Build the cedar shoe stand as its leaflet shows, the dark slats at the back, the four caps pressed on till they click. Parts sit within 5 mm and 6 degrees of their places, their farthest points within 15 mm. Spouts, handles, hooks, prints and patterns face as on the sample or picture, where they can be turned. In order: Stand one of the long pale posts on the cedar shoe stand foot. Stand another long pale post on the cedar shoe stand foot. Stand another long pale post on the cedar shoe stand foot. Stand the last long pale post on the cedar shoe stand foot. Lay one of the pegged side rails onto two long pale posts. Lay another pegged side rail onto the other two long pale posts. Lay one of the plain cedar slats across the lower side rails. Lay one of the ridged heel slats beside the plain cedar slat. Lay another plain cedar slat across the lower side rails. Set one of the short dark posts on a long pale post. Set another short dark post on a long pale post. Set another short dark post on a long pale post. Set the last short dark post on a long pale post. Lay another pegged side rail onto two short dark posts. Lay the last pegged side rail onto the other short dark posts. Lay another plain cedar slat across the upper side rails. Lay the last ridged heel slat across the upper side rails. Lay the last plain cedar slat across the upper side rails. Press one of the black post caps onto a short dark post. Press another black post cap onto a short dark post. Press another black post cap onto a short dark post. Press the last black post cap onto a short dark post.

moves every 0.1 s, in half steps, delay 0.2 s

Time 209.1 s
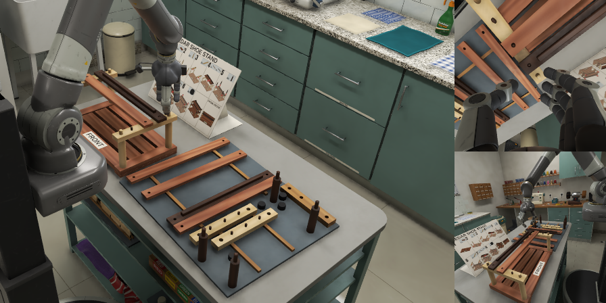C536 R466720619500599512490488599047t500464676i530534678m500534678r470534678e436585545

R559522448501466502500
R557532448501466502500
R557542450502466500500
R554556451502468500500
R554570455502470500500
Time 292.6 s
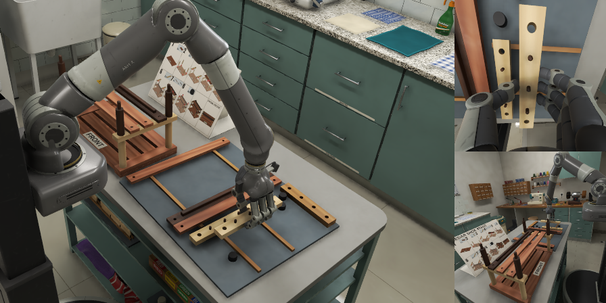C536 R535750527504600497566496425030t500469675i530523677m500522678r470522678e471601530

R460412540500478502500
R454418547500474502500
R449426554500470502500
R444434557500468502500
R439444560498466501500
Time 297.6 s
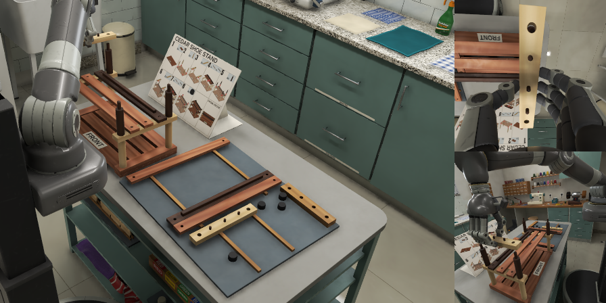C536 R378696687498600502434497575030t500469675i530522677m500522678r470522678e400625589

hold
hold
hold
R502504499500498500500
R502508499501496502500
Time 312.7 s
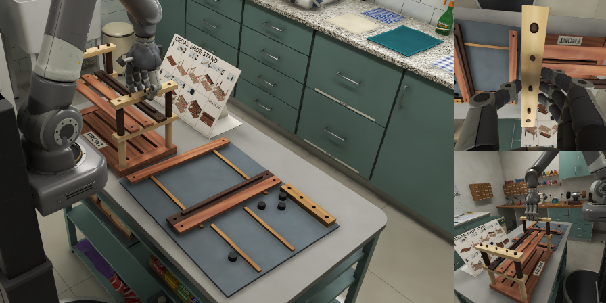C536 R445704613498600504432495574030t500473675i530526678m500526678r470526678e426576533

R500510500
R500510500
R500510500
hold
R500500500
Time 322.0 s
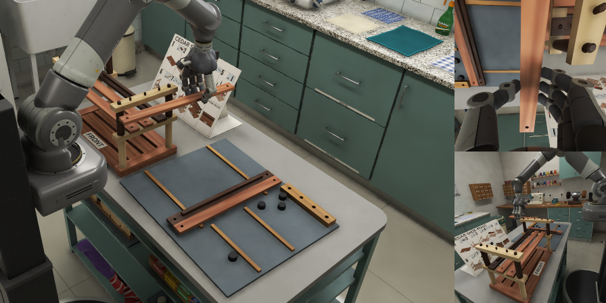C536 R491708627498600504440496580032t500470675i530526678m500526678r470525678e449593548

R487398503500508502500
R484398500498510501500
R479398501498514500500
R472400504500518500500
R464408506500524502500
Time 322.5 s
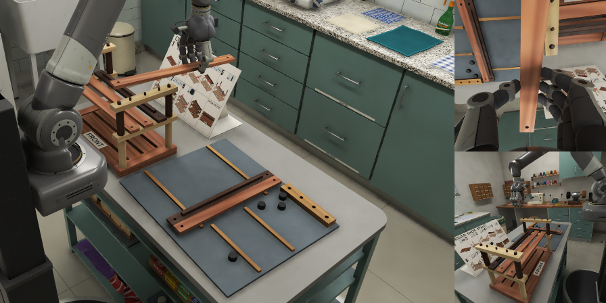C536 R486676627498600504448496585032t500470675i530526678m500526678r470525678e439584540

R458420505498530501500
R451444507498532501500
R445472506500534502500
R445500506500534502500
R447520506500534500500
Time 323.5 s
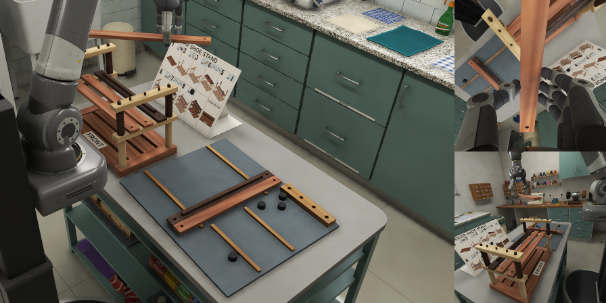C536 R461662630500600504502496600032t500470675i530526678m500526678r470525678e426578537

R447542506500534502500
R447542506502534500500
R445542506502534500500
R445542506500534502500
R447544506500534502500
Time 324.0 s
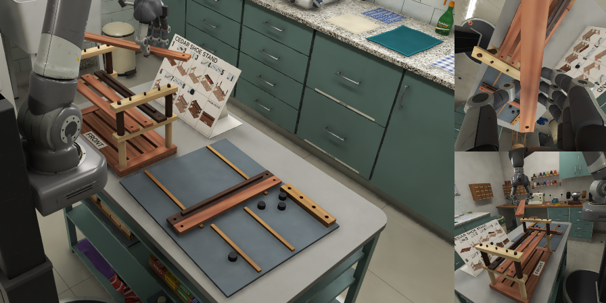C536 R445676633502600504538496592032t500470675i530526678m500526678r470525678e420577539

R447548506502534500500
R447550506502534500500
R452554505500532500500
R460556505500526500500
R475548502502516500500
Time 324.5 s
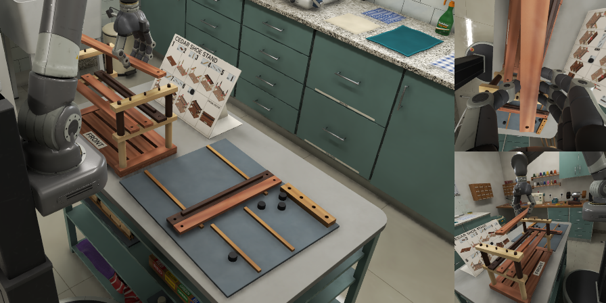C536 R431688634502600503564496577032t500470675i530526678m500526678r470525678e417579543

R490534500501508502500
R498516500
R502504500
hold
hold
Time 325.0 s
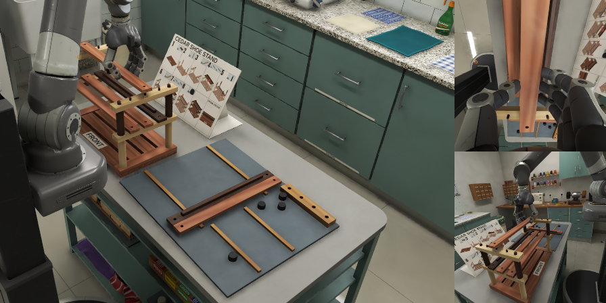C536 R425699635502600502574497567032t500470675i530526678m500526678r470525678e416581548

R500498500502500499500
R500504500502498499500
R500508500504498499500
R500510500504498499500
R500510498
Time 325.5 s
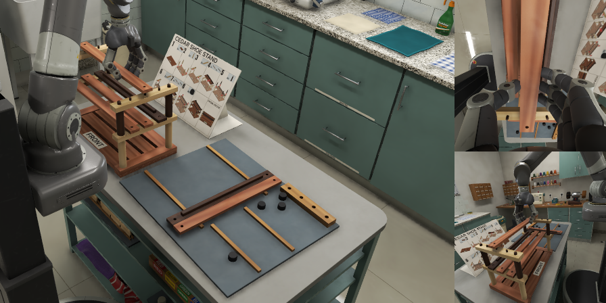C536 R425700635503600504573495568032t500470675i530526678m500526678r470525678e416581547

R500510498
R502510500
R500510500
R500510500
R498510500
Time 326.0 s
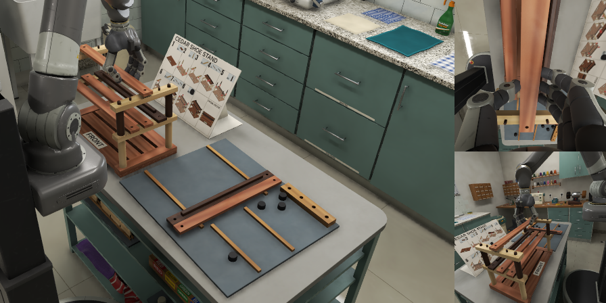C536 R425702635504600505573494568032t500470675i530526678m500526678r470525678e416581548

R500510500
R500506498
hold
hold
R500502500t500511497i500494499m500494499r500494499
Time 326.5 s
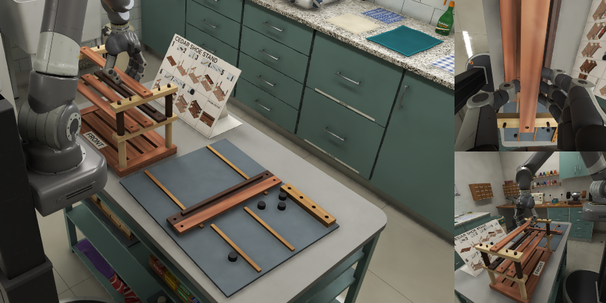C536 R425704635503600505573494568032t500470675i530526678m500526678r470525678e416582549

R500498500502500499500t500500501i500499500m500499500r500499500
Rt500499500i500501500m500501500r500501500
R500498500t500498500i500503500m500503500r500503500
Rt500497499i500504499m500504499r500504499
R500496500t500497500
R500484498t500497500r500502500
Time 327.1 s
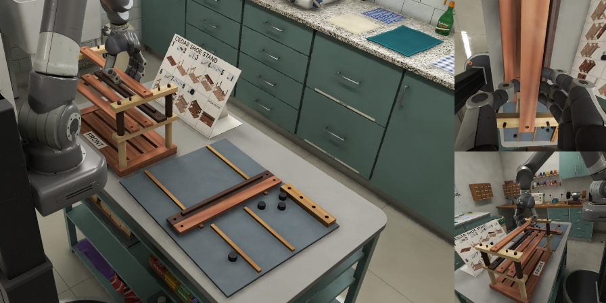C536 R425704635504600506573493568037t500468676i530529678m500528678r470528678e416581548

R503472497t500499500i500502500m500503500r500503500
R518460486500508500500t500499500
R537456472500518500500i500502500r500503500
R555468459500528500500i500502501m500501501
R562484453498532501500
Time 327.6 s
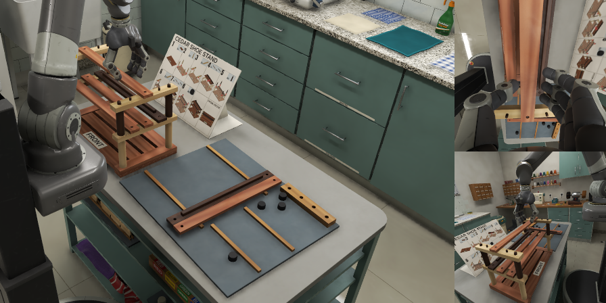C536 R429696632505600506577492563044t500465675i530532677m500533677r470533678e415578542

R567492452498534501500
R567496450500536500500
R568498448500534500500
R568498448498534500500
R569500450498534500500
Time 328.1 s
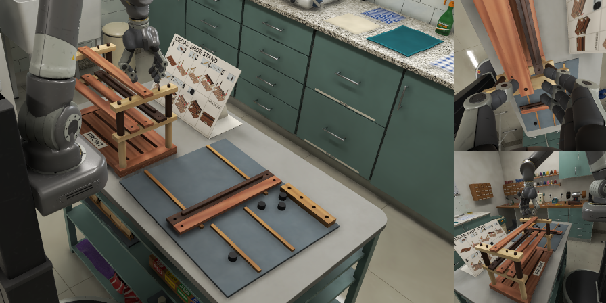C536 R445693620505600505592493538045t500465675i530534678m500533678r470534678e416575535

R569500452500534500500
R567500450500534500500
R568498448498534500500
R567498450498534500500
R567500450499534498500
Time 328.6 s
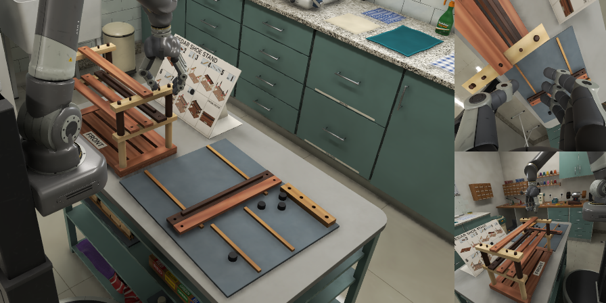C536 R464693605506600502600494505045t500465675i530534678m500533678r470534678e419574530

R567504450500534498500
R569508450500534500500
R569512450498534500500
R567518450498534500500
R567524450500534500500
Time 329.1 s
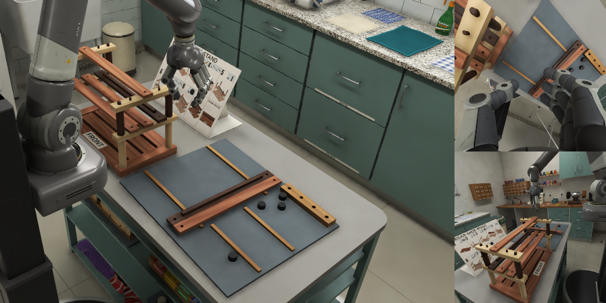C536 R483694591506600500596494472045t500465675i530534678m500533678r470534678e422574528

R567530450500534500500
R569544450500534500500
R567556452500534500500
R559566456500530498500
R552576461500526498500
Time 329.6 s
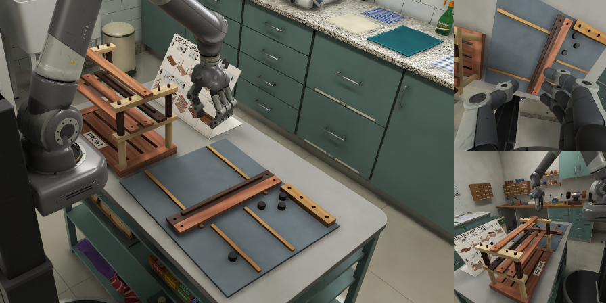C536 R502703577505600497582495443045t500465675i530534678m500533678r470534678e431577532

R544584469500522498500
R537592474500518498500
R527596482500514498500
R519596488500510500500
R512590493
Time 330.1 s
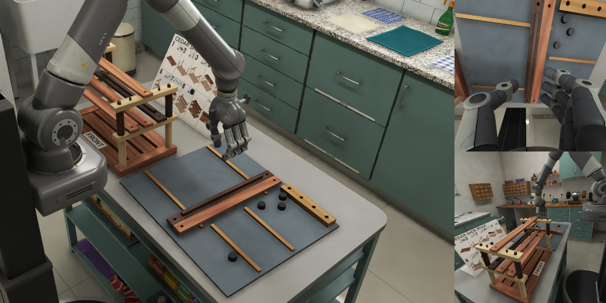C536 R515729567504600496566494425045t500465675i530534678m500533678r470534678e449590543

R507582496500502498500
R502560499
R498538501
R498518501
hold
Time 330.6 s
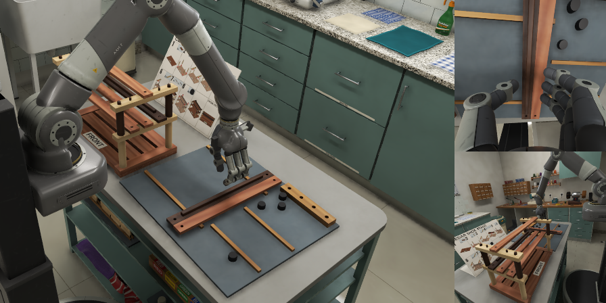C536 R517748566504600496564494423045t500465675i530534678m500533678r470534678e458600549

hold
hold
Rt500508501i500491500m500491500r500492501
Rt500501500i500498500m500499500r500499500
Rt500509498i500495499m500495499r500496499
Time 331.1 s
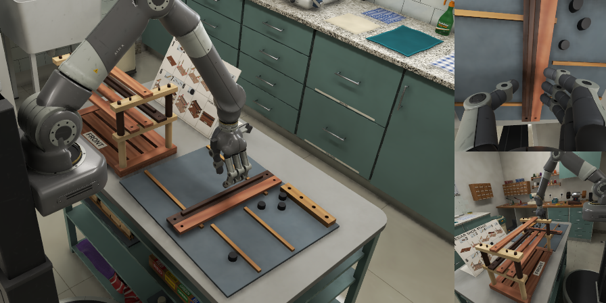C536 R517749566504600496564494423045t500465675i530534678m500533678r470533678e459601549

Rt500505500i500494500m500494500r500494500
Ri500495500m500495500r500496500
Rt500503501i500495500m500495500r500496500
Rt500502500i500498500m500498500
Rt500511496i500494498m500494498r500494498
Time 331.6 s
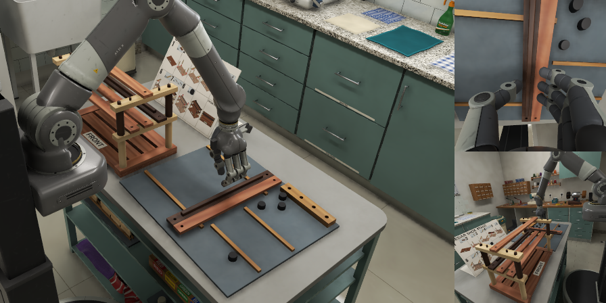C536 R517749566504600496564494423027t500473676i530524678m500524678r470526678e459601549

Rt500502500i500499500m500499500r500499500
Rt500508498i500495499m500496499r500496500
R500506498t500496502i500501501m500502501r500500501
R500520498
R500534498
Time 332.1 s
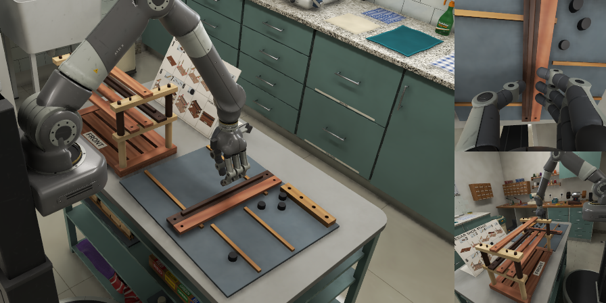C536 R517750566504600496564494423017t500480674i530520677m500520677r470522678e459601549

R499546498
R497552497t500499500i500501500
R499550498
R500540498
R500532500500502500500
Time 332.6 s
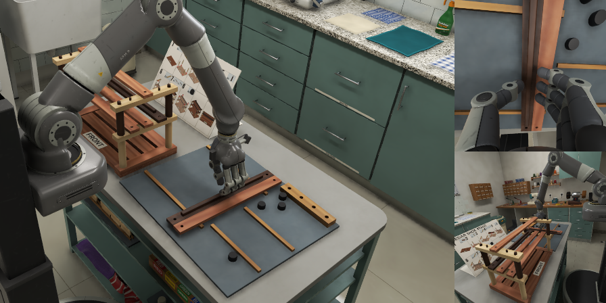C536 R517761565504600496564494423023t500476676i530522678m500522678r470522678e464607552

R500520500
hold
hold
R498500500
hold
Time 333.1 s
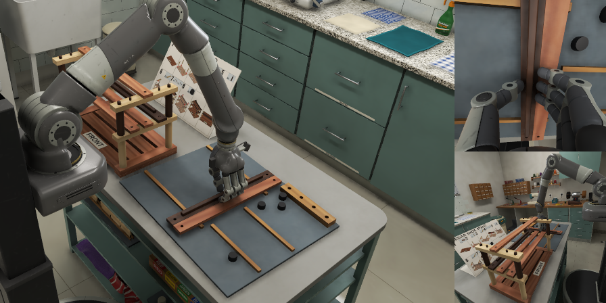C536 R517767565504600496563494423023t500475676i530522678m500522678r470522678e467612553

hold
Rt500504500i500496500m500496500r500496500
Rt500505500i500495500m500495500
Rt500505500i500495500m500495500r500496500
Rt500505500i500495500m500495500r500496500
Rt500505500i500495500m500495500r500496500
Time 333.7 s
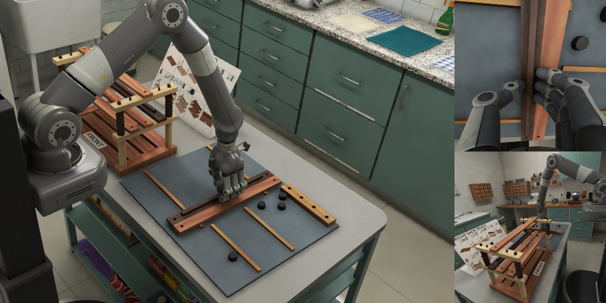C536 R517767565504600496563494423017t500479676i530519678m500519678r470519678e467612553

Rt500499500i500495500m500495500r500496500
Rt500499500i500500499m500500499r500499500
Rt500508497i500497498m500497498r500498499
Rt500516494i500494498m500494498r500495498
Rt500521491i500491497m500490497r500492497
R500496498i500490496r500491496
R500484500m500490496
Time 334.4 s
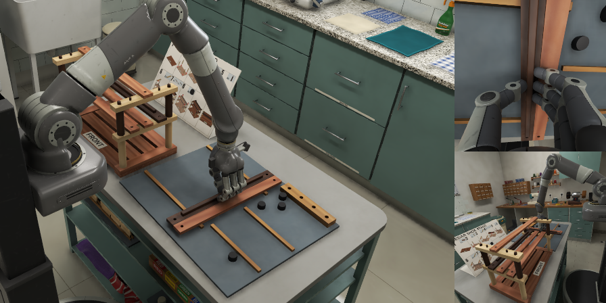C536 R517767565504600496563494423009t500482676i530515678m500515678r470515678e467612553

R500468500
R500444502i500491497r500492497
R500422502500498500500
R495406505500496500500
R490400508500496500500
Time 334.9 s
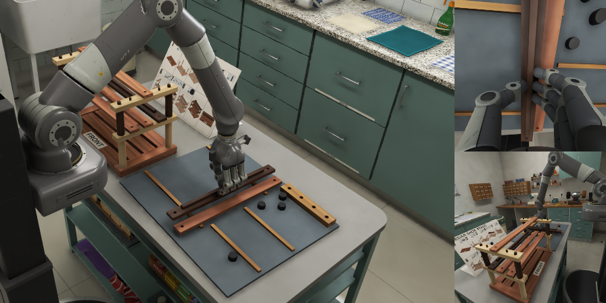C536 R517755566504600496563494423009t500482676i530514678m500514678r470514677e461604551

R487398513498494500500
R482400516498492501500
R476402525500488502500
R470404530500484500500
R463408537498482500500
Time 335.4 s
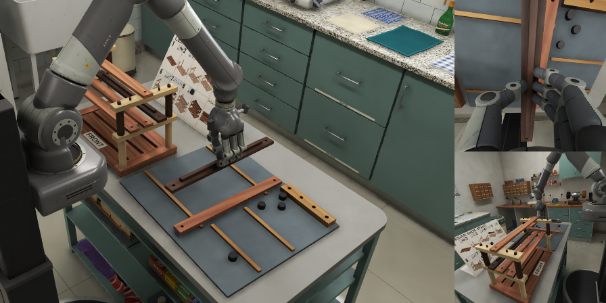C536 R513730569505600496568494427009t500482676i530514678m500514678r470514677e449591545

R457416543498480501500
R451424550500476502500
R447430553500474502500
R441438558500472502500
R436448565500468500500
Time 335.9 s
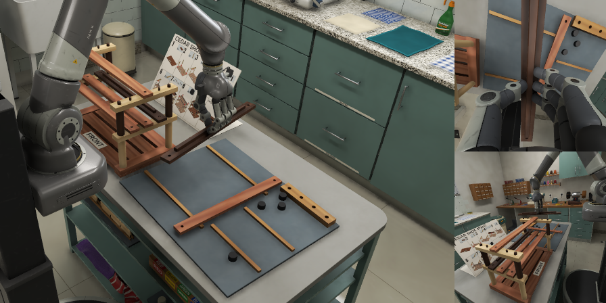C536 R500705582506600497582494444009t500482676i530514678m500514678r470514677e431579536

R433458567500466500500
R431464568500466502500
R431472568500466502500
R430478570500466500500
R428484570500466500500
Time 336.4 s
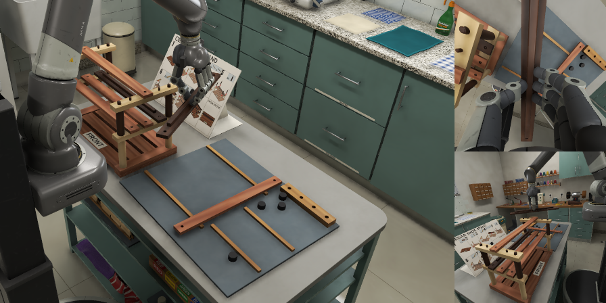C536 R482694601506600499596494473009t500482676i530514678m500514678r470514677e423576534

R428488570500466500500
R428492570500466502500
R428492570500466502500
R430492570502466500500
R430492570502466500500
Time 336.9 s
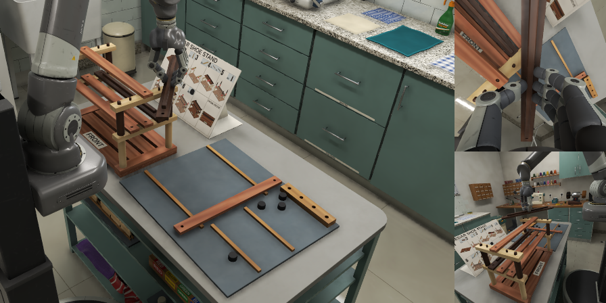C536 R462690620506600500600494506009t500482676i530514678m500514678r470514677e420578540

R428492570500464500500
R428494570500464500500
R430494570502466500500
R431492568501466502500
R429494568501466502500
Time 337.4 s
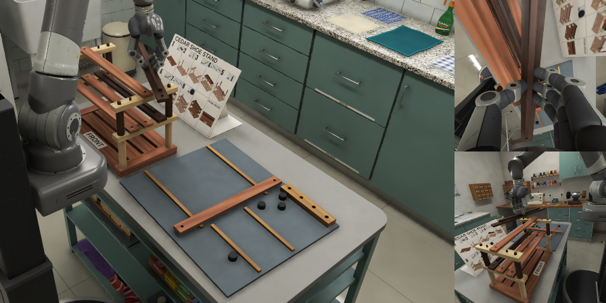C536 R444689638506600502593494536009t500482676i530514678m500514678r470514677e417581547

R431500568500466500500
R437510561500470500500
R447520553502474500500
R468526532502484500500
R487526511502494500500
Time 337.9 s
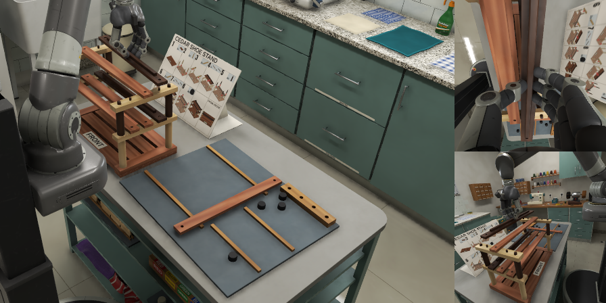C536 R424691658505600503576494565009t500482676i530514678m500514678r470514677e414590562

R498514501502498500500
hold
hold
hold
R502500500
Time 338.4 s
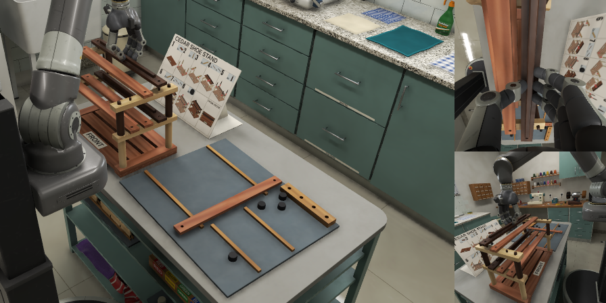C536 R422694660504600504574494567009t500482676i530514678m500514678r470514677e414592564

R502502500500500502500
R502506500499500504500
R502510499499500504500
R500510498499500504500
R500508500
R500508500
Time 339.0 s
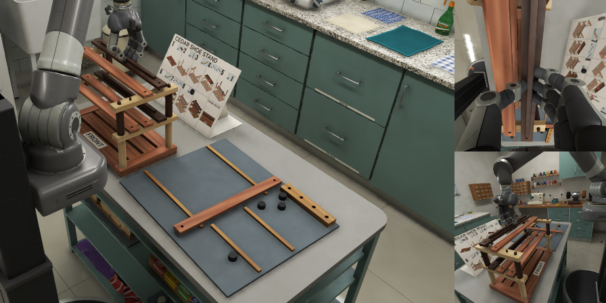C536 R423696660502600504574496567009t500482676i530514678m500514678r470514677e415593565

R500510500
R500512498
R500510498
R500510498
R500508498
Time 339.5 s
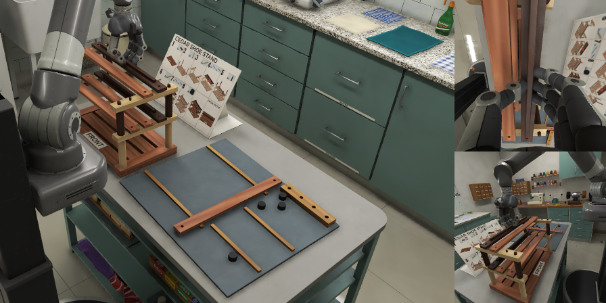C536 R422699660501600503574497567009t500482676i530514678m500514678r470514677e416594566

R500508498
R500500500
hold
hold
Rt500520491m500492497r500493498
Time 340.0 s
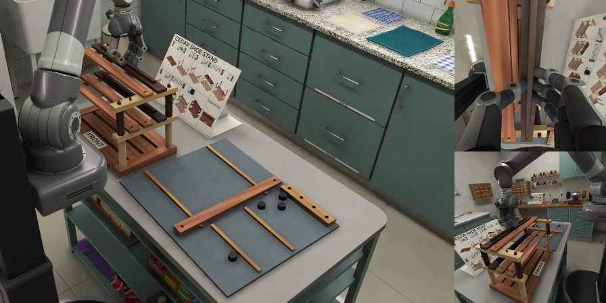C536 R422699660501600503574497567009t500482676i530514678m500514678r470514677e416594566

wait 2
Rt500517492i500492497m500493497r500494498
Rt500507497i500497499m500497499r500497499
Rt500499500i500501500m500501500r500501500
Rt500498500i500502500m500502500r500502500
Rt500497500i500503500m500503500r500503500
Rt500496500i500504500m500504500r500504500
Rt500490500i500511500m500510500r500512500
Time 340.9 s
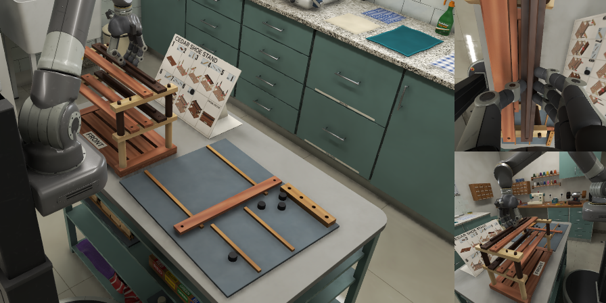C536 R422699660501600503574497567014t500480676i530516678m500517678r470517677e416594566

Rt500485500i500516500m500516500r500520500
Rr500516500
Ri500508500r500507500
hold
hold
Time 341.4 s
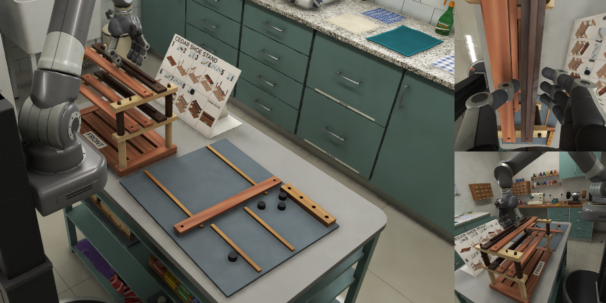C536 R422700660501600503574497567043t500466676i530532678m500532678r470535677e416594566

Rt500498500
Rr500499501
hold
R500498498t500498500
hold
R500486500t500498500
R500472498
R516460483500506500500t500499500
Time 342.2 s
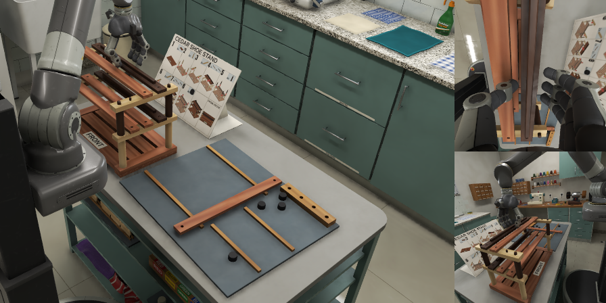C536 R422699660501600503574497567047t500464676i530534678m500534678r470534678e416594566

R537456465500516498500t500501500
R556468445500526498500
R569484432500532498500
R575496425500534498500
R575500425500534498500
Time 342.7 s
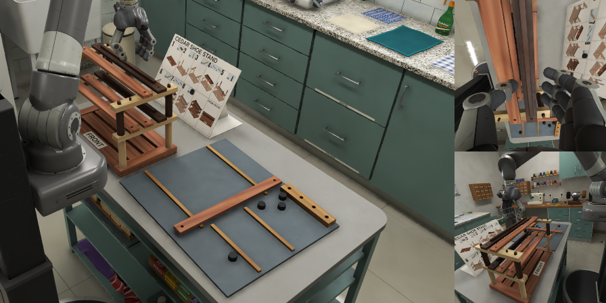C536 R434690649503600504585495553047t500463676i530534678m500534678r470534678e417585555

R575502425500534498500
R575502425499534498500
R575502425499534498500
R574502427499534498500
R574502427499534496500
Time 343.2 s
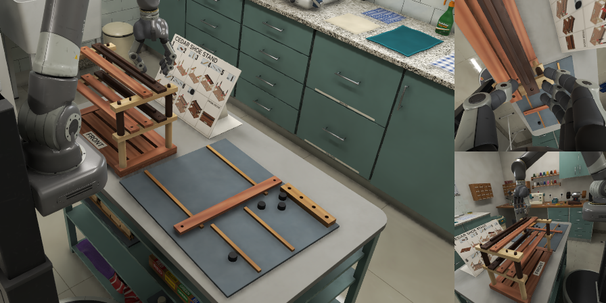C536 R455690627506600503597493522047t500464676i530534678m500534678r470534678e419578542

R572504426499534496500
R575504425499534498500
R575504425499534498500
R574508427499534498500
R574510427499534496500
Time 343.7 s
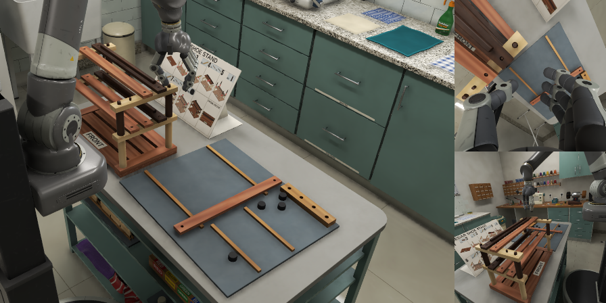C536 R475691606509600500599491489047t500464676i530534678m500534678r470534678e421575534

R574516427497534495500
R574522429497534497500
R572530430499532498500
R569538432499532498500
R567546433499530498500
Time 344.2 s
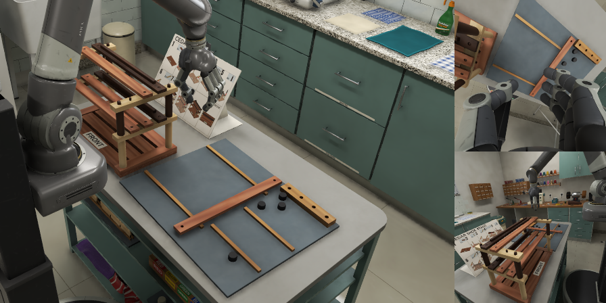C536 R494696588511599496591489461047t500464676i530534678m500534678r470534678e425576532

R564554437499528498500
R558564444499526498500
R553572447499524498500
R548580454499522498500
R542586460499520498500
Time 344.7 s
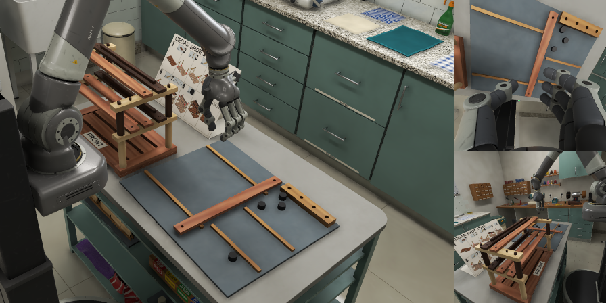C536 R511711571510599492577487437047t500464676i530534678m500534678r470534678e435581537

R534592467499516498500
R527598473499512498500
R519600480500508498500
R514602485500506498500
R510596492500504498500
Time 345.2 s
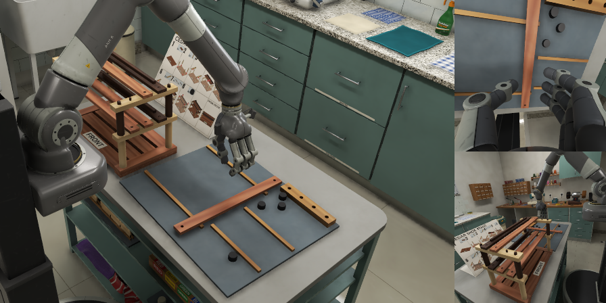C536 R521737561509599488565485426047t500464676i530534678m500534678r470534678e450593547

R505588495500502498500
R502568499
R500546500
R498522501
hold
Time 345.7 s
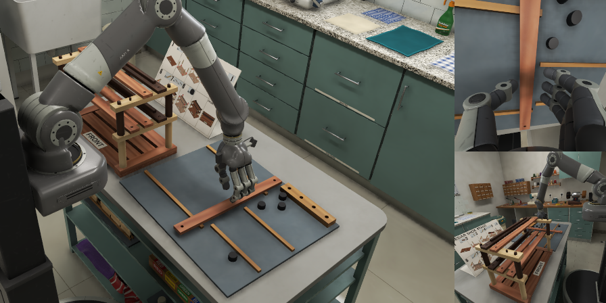C536 R523760558509599488563485424047t500464676i530534678m500534678r470534678e463608554

hold
hold
R499512498500502498500
R499522498
R500530498
